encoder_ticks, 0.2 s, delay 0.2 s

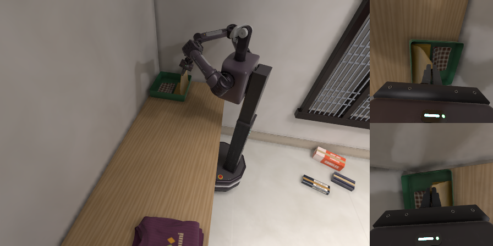R joints 119 46 -124 93 -65 -7 29, 619 -311 270, 43 -17 -89, -88 -31 -36, 3. L joints 121 -9 -118 81 -67 14 109, 535 -76 277, 37 8 -93, 87 31 37, 3. Torso joints 768. Base. Camera -242 1184 1145, 36 -61 -70, -85 -52 2
3401,2566,634,3108,1307,1973,2379,3,3430,1941,710,2975,1286,2204,3289,3,768,0,0,2048

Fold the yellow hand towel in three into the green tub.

3345,2534,663,3046,1314,1971,2359,0,3401,1945,684,2942,1312,2201,3261,0,767,0,0,2048
